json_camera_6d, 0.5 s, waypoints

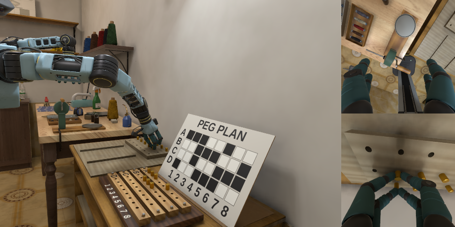R -74 154 1166, 32 86 39, -59 -14 80, 7, tips 19 -12 130, 19 11 131, -19 6 128, -19 -6 128. L -573 -182 1326, -4 99 15, 84 12 -54, 112, tips 19 66 131, 19 -66 131, -19 -66 131, -19 66 131. Base. Camera 383, 4 -99 -15
{"right": {"position": [-0.074, 0.154, 1.166], "rotation": [-0.742, 0.485, -0.462, -0.589, -0.143, 0.795], "gripper": 0.007, "thumb": [0.019, -0.012, 0.130], "index": [0.019, 0.011, 0.131], "middle": [-0.019, 0.006, 0.128], "ring": [-0.019, -0.006, 0.128]}, "left": {"position": [-0.573, -0.182, 1.326], "rotation": [0.547, -0.105, 0.830, 0.836, 0.116, -0.536], "gripper": 0.112, "thumb": [0.019, 0.066, 0.131], "index": [0.019, -0.066, 0.131], "middle": [-0.019, -0.066, 0.131], "ring": [-0.019, 0.066, 0.131]}, "base": [0.000, 0.000, 0.000]}

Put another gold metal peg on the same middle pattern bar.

{"right": {"position": [-0.068, 0.102, 1.135], "rotation": [-0.775, 0.476, -0.416, -0.537, -0.148, 0.830], "gripper": 0.000, "thumb": [0.019, -0.001, 0.126], "index": [0.019, -0.007, 0.122], "middle": [-0.019, -0.007, 0.122], "ring": [-0.019, 0.007, 0.122]}, "left": {"position": [-0.573, -0.182, 1.326], "rotation": [0.547, -0.105, 0.830, 0.836, 0.115, -0.537], "gripper": 0.112, "thumb": [0.019, 0.066, 0.131], "index": [0.019, -0.066, 0.131], "middle": [-0.019, -0.066, 0.131], "ring": [-0.019, 0.066, 0.131]}, "base": [0.000, 0.000, 0.000]}
